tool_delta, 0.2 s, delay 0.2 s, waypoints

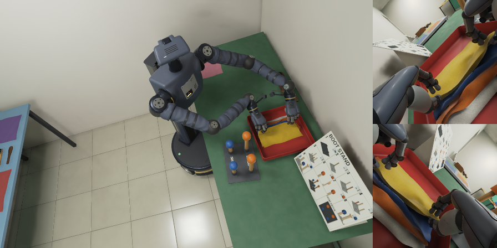R 186 1440 778, 5 96 -26, 42 -26 -87, 9, tips 15 39 123, 23 63 125, 6 64 124, -10 41 59, -21 40 54. L 360 1440 815, 6 97 -25, 2 25 97, 8, tips 15 -37 123, 23 -60 124, 6 -60 124, -10 -41 60, -22 -40 55. Base. Camera 1489, -18 84 51, 98 21 0

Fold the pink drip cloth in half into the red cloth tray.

R501494497500500500516t499488501i501504501m500502501r500499506l500499506 L502506498500500500516t500511502i501493501m500494502r500501505l500500503 B500500500
